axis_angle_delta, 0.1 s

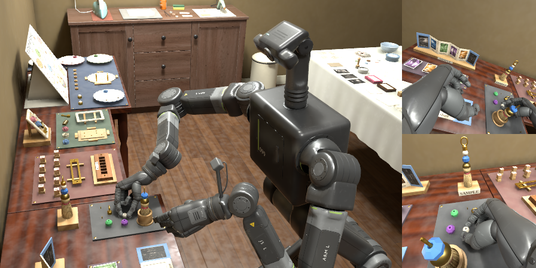R 505 -121 820, 31 56 -77, 87 -49 -1, 3, tips 16 32 124, 16 57 125, 7 44 72, -10 40 64, -21 39 58. L 436 84 954, 28 -77 -57, -94 -35 0, 27, tips 15 -18 124, 15 -75 125, 6 -44 75, -10 -40 66, -21 -39 59. Base. Camera 713 970 1708, -33 -81 -48, -93 36 4

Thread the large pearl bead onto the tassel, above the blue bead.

right position: 0.0 0.1 0.4; gripper: 0.0; thumb: -0.1 0.6 -0.2; index: 0.0 -0.5 -0.1; middle: 0.0 0.0 -0.3; ring: 0.0 0.0 -0.3; little: 0.1 0.0 -0.1
left position: 0.0 0.0 0.0; gripper: 2.6; thumb: 0.0 0.0 0.1; index: 0.0 0.0 0.1; middle: 0.0 0.0 0.0; ring: 0.0 0.0 0.1; little: 0.0 0.0 0.0
base: 0.0 0.0 0.0
